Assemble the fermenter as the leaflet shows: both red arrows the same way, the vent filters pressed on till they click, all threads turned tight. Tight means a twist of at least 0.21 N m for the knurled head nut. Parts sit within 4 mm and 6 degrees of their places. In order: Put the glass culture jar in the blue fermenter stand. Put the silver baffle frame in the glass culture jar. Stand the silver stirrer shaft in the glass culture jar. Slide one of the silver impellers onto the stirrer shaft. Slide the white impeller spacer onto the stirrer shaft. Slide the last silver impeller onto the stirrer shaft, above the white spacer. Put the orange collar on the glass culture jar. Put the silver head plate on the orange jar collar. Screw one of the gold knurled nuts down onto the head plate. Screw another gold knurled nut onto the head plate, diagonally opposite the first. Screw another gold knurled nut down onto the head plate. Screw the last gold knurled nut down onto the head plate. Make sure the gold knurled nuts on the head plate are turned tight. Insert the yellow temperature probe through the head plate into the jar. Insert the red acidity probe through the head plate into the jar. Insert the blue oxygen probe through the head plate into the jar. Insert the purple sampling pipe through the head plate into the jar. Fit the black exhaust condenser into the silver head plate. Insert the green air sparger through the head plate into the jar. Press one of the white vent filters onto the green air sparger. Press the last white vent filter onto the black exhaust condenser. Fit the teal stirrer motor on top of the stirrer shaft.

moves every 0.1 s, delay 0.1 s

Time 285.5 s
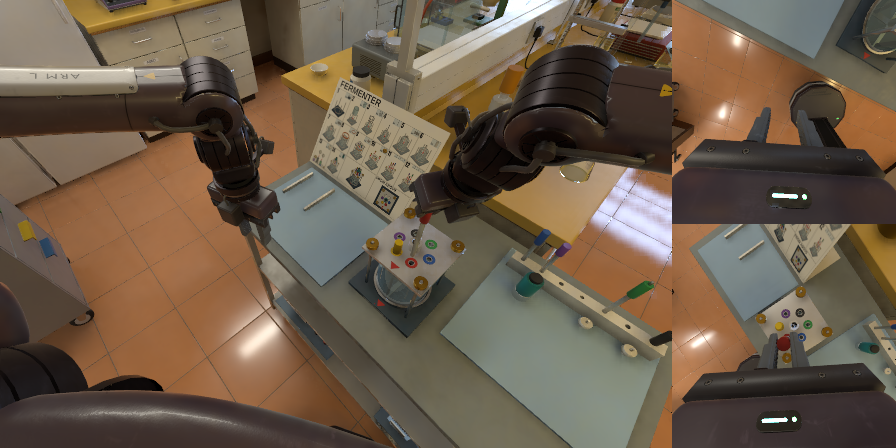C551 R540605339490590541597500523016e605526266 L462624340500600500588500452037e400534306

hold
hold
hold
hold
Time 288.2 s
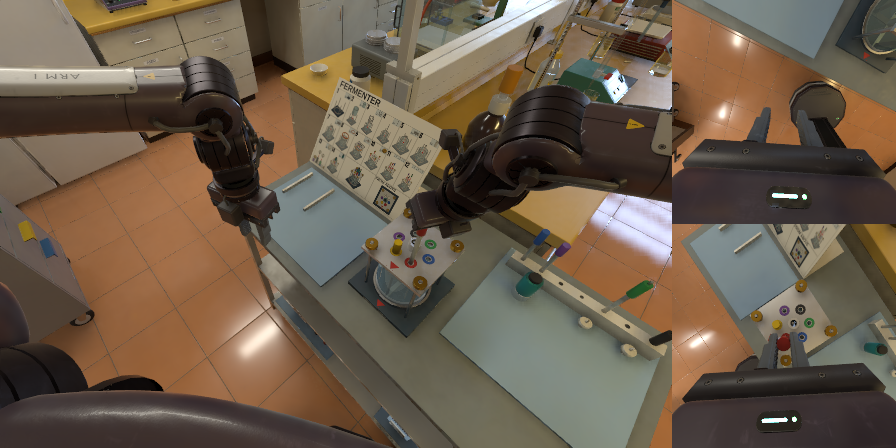C551 R540614339490591541597500523016e605532268 L462624340500600500588500452037e400534306

R501523498e498509505
R501524499
R500524498
R500524498
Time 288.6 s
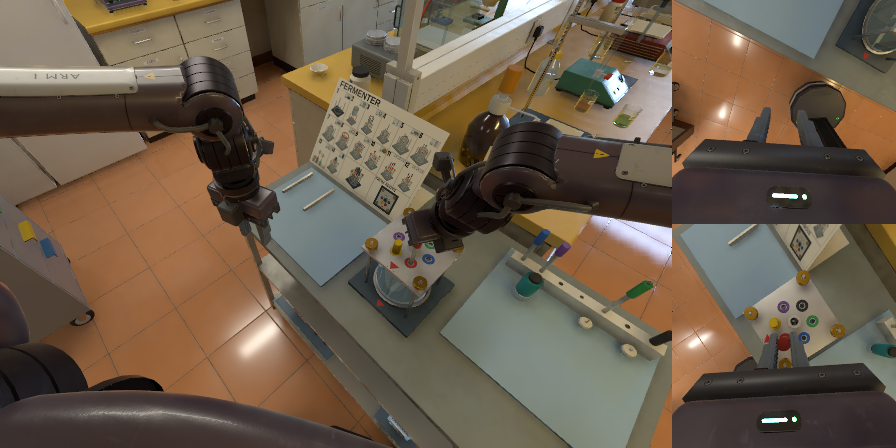C551 R540624339490591541597500523016e605536270 L462624340500600500588500452037e400534306

R501523498
R501520499
R501517499
R500513498e497504503
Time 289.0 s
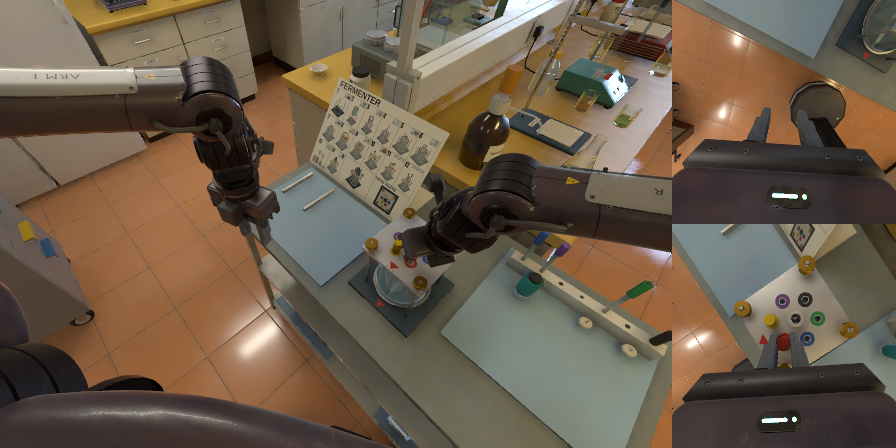C551 R540635339490591541597500523016e604542272 L462624340500600500588500452037e400534306

R501509498500500500510e497502503
R500503499
hold
hold
